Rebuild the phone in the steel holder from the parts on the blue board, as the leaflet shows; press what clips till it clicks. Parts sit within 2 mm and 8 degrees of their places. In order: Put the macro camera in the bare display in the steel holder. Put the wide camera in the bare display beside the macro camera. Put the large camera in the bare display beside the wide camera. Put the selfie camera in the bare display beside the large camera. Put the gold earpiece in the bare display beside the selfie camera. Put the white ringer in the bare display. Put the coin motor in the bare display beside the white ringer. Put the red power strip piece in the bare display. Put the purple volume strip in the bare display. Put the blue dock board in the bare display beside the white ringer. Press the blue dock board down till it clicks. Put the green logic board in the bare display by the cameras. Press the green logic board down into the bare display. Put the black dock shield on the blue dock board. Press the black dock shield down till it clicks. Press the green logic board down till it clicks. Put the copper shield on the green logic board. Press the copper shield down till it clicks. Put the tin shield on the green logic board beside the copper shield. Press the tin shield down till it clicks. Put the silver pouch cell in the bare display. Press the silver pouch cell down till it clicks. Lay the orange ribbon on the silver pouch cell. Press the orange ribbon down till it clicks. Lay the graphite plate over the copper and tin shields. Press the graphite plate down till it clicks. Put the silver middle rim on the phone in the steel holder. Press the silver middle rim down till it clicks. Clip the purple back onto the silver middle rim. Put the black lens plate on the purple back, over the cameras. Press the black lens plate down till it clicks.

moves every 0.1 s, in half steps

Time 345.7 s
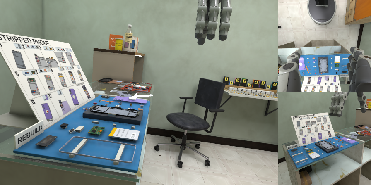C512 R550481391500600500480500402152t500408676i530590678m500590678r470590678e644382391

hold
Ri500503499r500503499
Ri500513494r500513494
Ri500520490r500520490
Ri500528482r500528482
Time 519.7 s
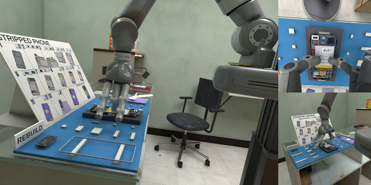C512 R485552403500600500490500400020t500477658i530623658m500520660r470625657e538401422

R500510500
R500510500
R500516500
R500520500
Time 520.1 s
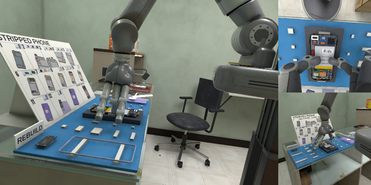C512 R485553403500600500490500400020t500477657i530623658m500521659r470625657e537402422

R500522500
R499520498500500500500t500501501i500501499m500499501r500499501
R499520498t500502501i500497502m500497500r500496504
Ri500494505r500493506
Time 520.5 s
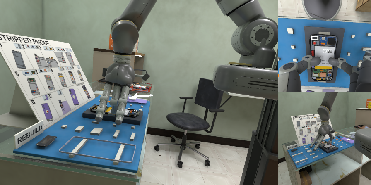C512 R485553403499600500490500401020t500477656i530622659m500521658r470624658e537402421

Ri500494505r500492506
Ri500497502r500494505
Ri500499501r500493505
Ri500502499r500493505
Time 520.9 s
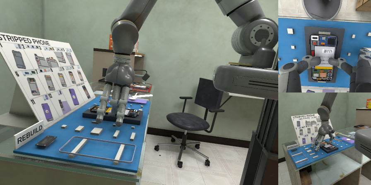C512 R485553403499600500490500401020t500477656i530612667m500521658r470616664e537402421

R499512498t500500501i500505496m500499501r500498501
R499504498t500498502i500506495m500501502r500507494
R499496498t500497502i500508493m500503502r500513490
R500490500t500503502i500508493m500498502r500511491
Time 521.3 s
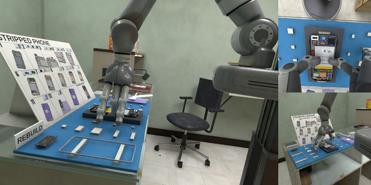C512 R485553403500600500490500401019t500477656i530617663m500520658r470616664e538401421

R500488500500506500500t500505501m500497501
R500490500500514500500i500504497
R500492500500534500500t500501500m500499500
R500492500500558500500t500501499i500498501m500497499r500503498
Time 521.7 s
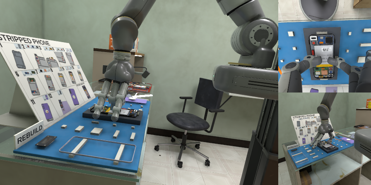C512 R485551403500600500481500402014t500481658i530625657m500518660r470620661e539400420

R500494503500578500500t500501500i500499500m500497500r500505496
R498496507500590500500t500500499i500499501m500498499r500504496
R491500518500596500500t500502499i500496504m500497499r500498501
R487500531500600500500t500499500i500501499m500499500r500501499
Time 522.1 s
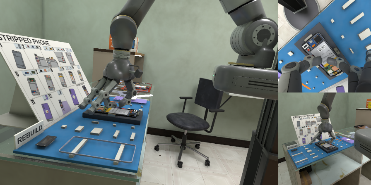C512 R484549405500600500421500438011t500481657i530624658m500516659r470621660e540399415

R483500543500600500500t500502499i500497503m500497499r500501499
R480500551498598501500t500501501i500503497m500500501r500506494
R477500553498598501500t500501500i500501499m500499500r500504496
R478500552500598500500t500499501i500502498m500501501r500505495e486510483
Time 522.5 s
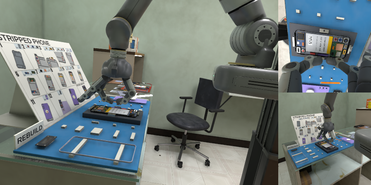C512 R480549415500600500401500511009t500482657i530622660m500514659r470620662e538400413

R479502554500598500500t500500501i500504496r500505496e485514482
R478502552500598500500i500505496
R477502553500596500500t500501500i500505496
R479506554500594500500r500504496
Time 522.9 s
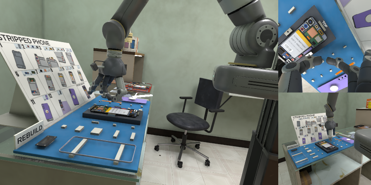C512 R475550426500600500429500571009t500482658i530623659m500515660r470622660e534404410

R478506552501584502500i500501499
R478506552501572502500
R479506554500556500500i500501499r500504496
R479506554500540500500r500503497
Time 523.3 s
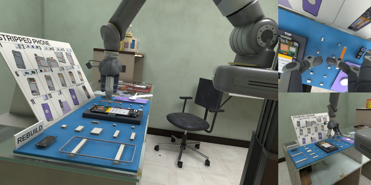C512 R470551439500600500488500599009t500482658i530624658m500515660r470621660e529409409

R478506552500524500500
R478506549501512502500
R483506543
R487504534r500503497
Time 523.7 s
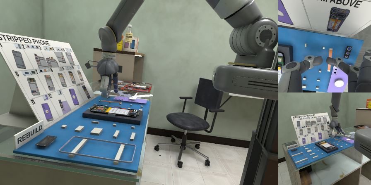C512 R465552450500600500500500600009t500482658i530623658m500515660r470620661e525413414

R489502525500500500500
R493502516
R496500511r500503497
hold
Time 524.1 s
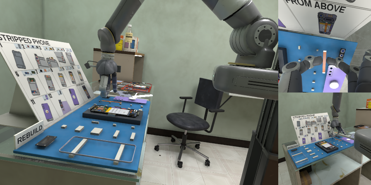C512 R464553454500600500500500600009t500482658i530623658m500515660r470619662e524415416

R500500500r500503497
Rr500506494
hold
Rr500507494
hold
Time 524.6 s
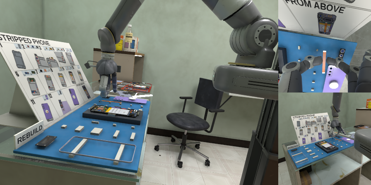C512 R464553454500600500500500600009t500482658i530623658m500515660r470619662e524415416

Rr500503497
Rr500503497
hold
Rr500505496
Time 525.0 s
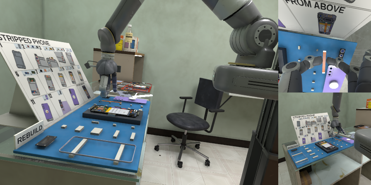C512 R464553454500600500500500600009t500482658i530623658m500515660r470621660e524415416

hold
hold
R500506500r500501499
R500512500
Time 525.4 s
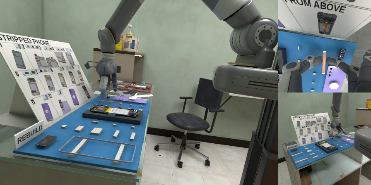C512 R464554454500600500500500600009t500482658i530623658m500515660r470625657e524415416

R500516500
R501518502502500499500
R501518502
R500514500
